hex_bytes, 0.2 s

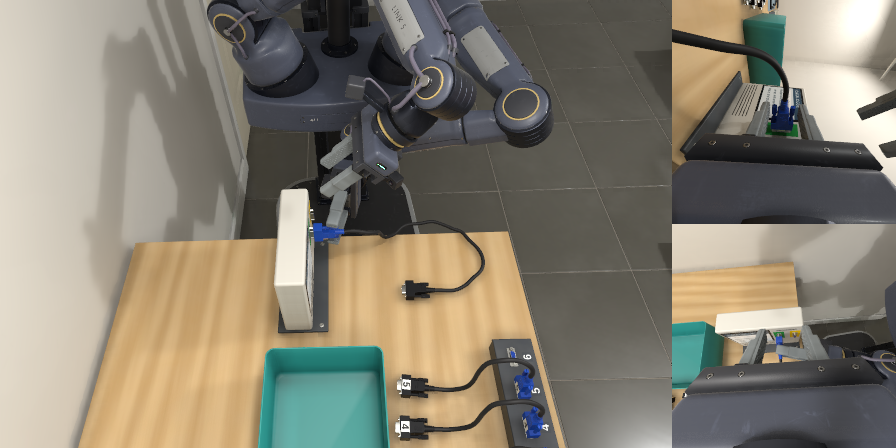R -33 592 550, -71 70 0, -1 -1 100, 50. L -32 721 538, -24 0 -97, 0 -100 -1, 40. Camera 1632, -3 79 61, 100 4 0

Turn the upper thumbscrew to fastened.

8007FF8008008008008B47FF8067FA800800800A32
